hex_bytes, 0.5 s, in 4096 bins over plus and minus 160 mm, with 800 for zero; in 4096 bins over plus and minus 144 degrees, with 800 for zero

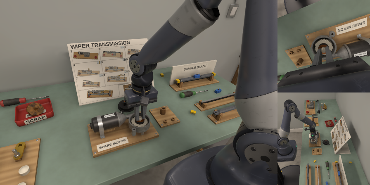R 21 416 449, 0 100 0, -93 0 -38, 15. Base. Camera 1359, 2 56 83, 100 -4 0

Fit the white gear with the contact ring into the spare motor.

8007FE812802802800C3D800800800
